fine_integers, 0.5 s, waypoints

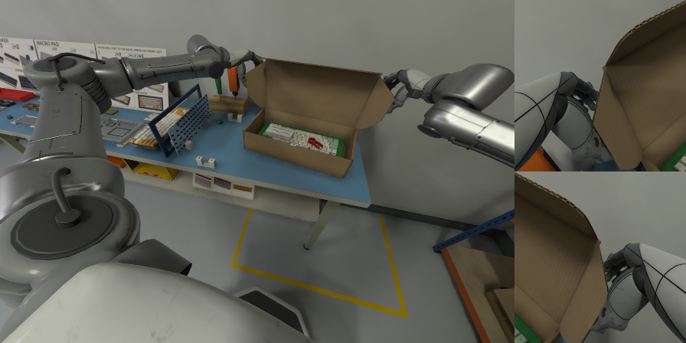R 812 -83 215, 41 33 -85, 81 29 51, 68, tips 12 9 134, 25 94 135, 7 94 135, -11 95 131. L 797 379 214, 43 -31 -85, -83 23 -50, 69, tips 12 -8 134, 25 -94 136, 6 -93 135, -12 -95 131. Base. Camera 127 37 479, 60 30 -74, 45 -89 0
81172,-8269,21509,15954,23926,7844,6837,1180,930,13418,2498,9375,13528,661,9398,13545,-1132,9459,13121,79659,37920,21369,-16786,23213,-7767,6888,1169,-837,13367,2504,-9357,13557,629,-9334,13532,-1186,-9471,13142,0,0,0

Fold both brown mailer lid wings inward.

79460,-5295,21783,16685,26785,9779,6702,1231,997,13457,2509,9406,13530,663,9396,13542,-1127,9402,13127,78220,34769,21684,-17483,26009,-9898,6801,1169,-937,13467,2501,-9345,13554,667,-9318,13499,-1144,-9438,13165,4,-7,1
